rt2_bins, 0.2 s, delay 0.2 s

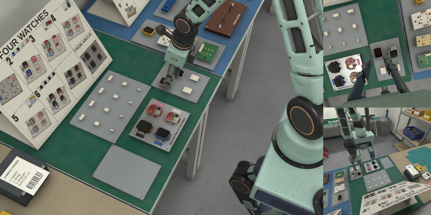R 464 -146 68, 17 -1 -99, 3 -100 2, 44. Base. Camera 114 636 1114, 26 -51 -82, -90 -44 0

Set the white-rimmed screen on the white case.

0 128 113 125 127 125 130 175 128 128 128
